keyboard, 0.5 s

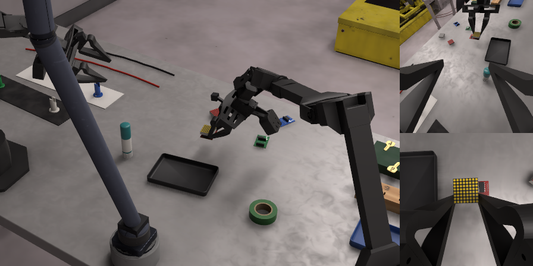R 48 841 1126, -46 88 15, 33 1 95, 31. L -216 686 1158, 80 59 9, -3 19 -98, 66. Camera 905, 1 60 80, 100 -1 0

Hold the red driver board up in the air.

R> a21 r67 s32 e3 x10 L> d130 f55 s21 k2 e15 j15
